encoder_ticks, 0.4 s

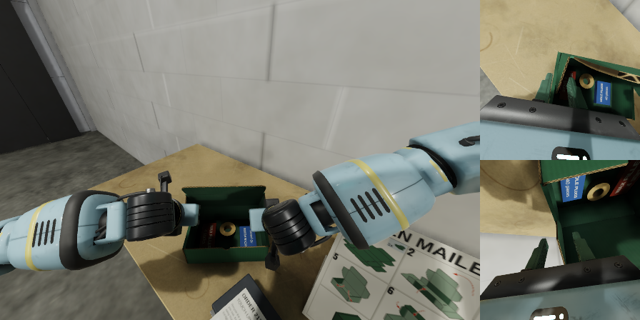R joints 144 19 -127 120 -132 64 114, 543 -76 935, 72 4 -70, -7 100 -2, 49. L joints 103 42 -80 125 41 -91 79, 538 157 941, 66 2 -75, 1 -100 -1, 30. Torso joints 397. Base. Camera 207 0 1325, 86 0 -52, 0 -100 0
3686,2259,598,3414,543,2775,3344,49,3219,2521,1143,3466,2509,1017,2950,30,397,0,0,2048

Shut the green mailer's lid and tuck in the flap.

3706,2272,625,3447,583,2797,3332,50,3230,2544,1159,3503,2531,998,2952,30,398,0,0,2048
